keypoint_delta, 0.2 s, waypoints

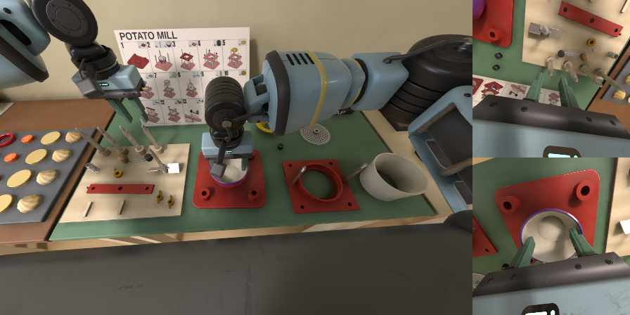R -19 384 224, 0 100 0, -100 0 -7, 69. L -265 288 319, 1 100 -1, -100 1 -7, 32. Base. Head -4 56. Camera 452, 0 83 55, 100 0 0

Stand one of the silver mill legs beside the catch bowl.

R500500500500500500500500500 L503523498498500502498500502 B500500500 E500499
